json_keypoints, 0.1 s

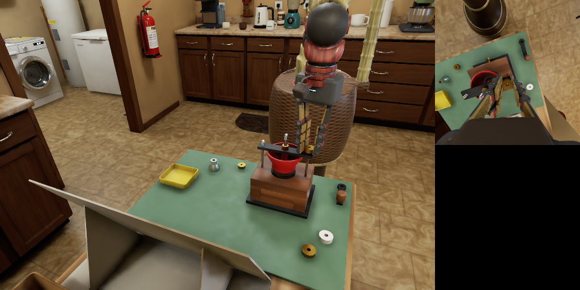R 632 49 1033, -1 0 -100, 33 95 0, 24. Camera 1267 78 1399, -79 -35 -51, -38 93 -5
{"arm": {"points": [632.9, 49.7, 1153.2, 625.0, 28.8, 1033.3, 639.3, 70.2, 1033.1]}}

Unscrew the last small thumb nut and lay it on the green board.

{"arm": {"points": [632.9, 49.5, 1154.4, 627.5, 22.4, 1034.6, 636.5, 75.6, 1034.3]}}
